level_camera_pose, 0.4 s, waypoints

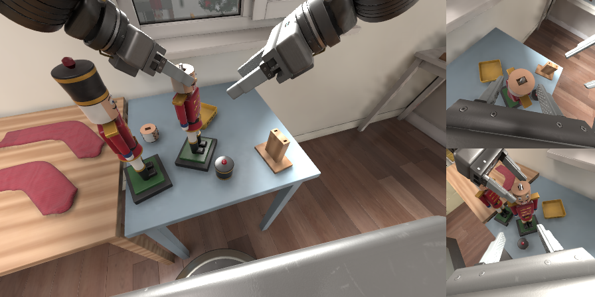R 32 170 300, -68 70 22, 30 0 95, 67. L -98 182 352, 53 72 45, 65 0 -76, 68. Base. Camera 475, 0 78 63, 100 0 0
R508543325432570522530500595067 L476546338553572545565500424068 B500500500

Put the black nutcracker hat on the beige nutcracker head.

R506555323443582504506500600077 L472532337570561538548500412071
